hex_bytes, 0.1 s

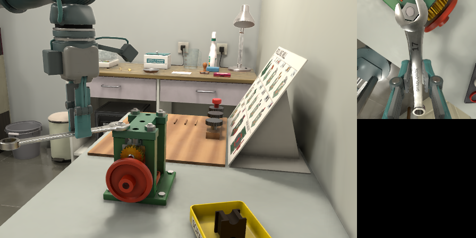R -161 173 537, 0 100 0, 59 0 -81, 18. Base. Camera 336, 1 28 96, 100 -3 0

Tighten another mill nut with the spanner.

7FE7EC7FB8017FF844FFF800800800
